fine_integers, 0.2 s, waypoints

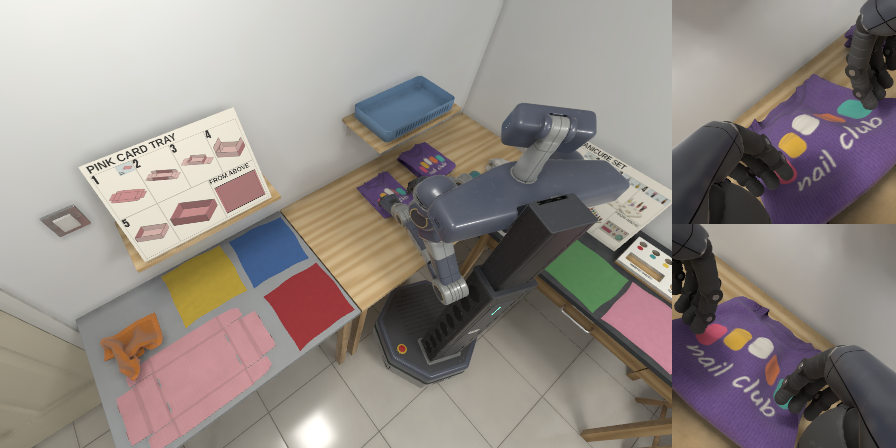R 424 18 50, 13 25 -96, 82 52 25, 44, tips 15 17 124, 21 76 125, 4 76 125, -13 77 122, -27 79 109. L 380 147 50, 25 -12 -96, -97 -8 -24, 44, tips 15 -17 124, 21 -76 126, 4 -77 125, -12 -77 122, -27 -79 109. Base. Camera -427 669 1225, 55 -18 -81, -28 -96 2
42355,1791,5047,-14736,-27337,-4450,4398,1459,1712,12421,2077,7587,12545,429,7632,12513,-1252,7690,12175,-2739,7884,10931,38049,14692,5045,-22081,20791,-4095,4437,1523,-1712,12432,2101,-7630,12555,392,-7668,12543,-1236,-7702,12154,-2734,-7879,10917,0,0,0

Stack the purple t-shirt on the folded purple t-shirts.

42347,1732,4463,-14733,-27338,-4443,4388,1491,1662,12416,2083,7643,12563,424,7702,12518,-1255,7653,12173,-2732,7890,10932,38124,14736,4471,-22045,20773,-4104,4419,1514,-1701,12432,2106,-7652,12554,388,-7704,12546,-1240,-7722,12151,-2729,-7862,10919,-5,-29,3
